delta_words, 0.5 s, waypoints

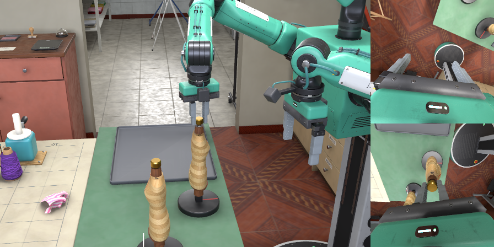R 37 578 1213, 0 100 0, 95 0 31, 26. L 256 487 879, 0 100 0, -26 0 97, 110. Base. Camera 1714, 0 44 90, 100 1 0

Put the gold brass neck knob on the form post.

R near 1 tipaway 0 open 15 L right 0 tipaway 0 B500500500
